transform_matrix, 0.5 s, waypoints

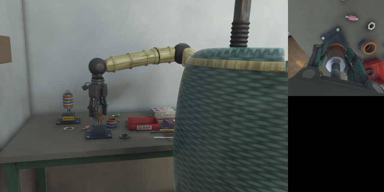R 705 -166 120, 0 0 -100, 0 -100 0, 54. Base. Camera -58 634 433, 52 -83 -20, -85 -53 3
matrix: 1.000 -0.001 0.001 0.705 -0.001 -1.000 0.004 -0.166 0.001 -0.004 -1.000 0.120; gripper: 0.054
base: 0.000 0.000 0.000

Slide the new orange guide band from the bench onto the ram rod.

matrix: 1.000 0.009 0.002 0.705 0.009 -1.000 0.006 -0.166 0.002 -0.005 -1.000 0.120; gripper: 0.066
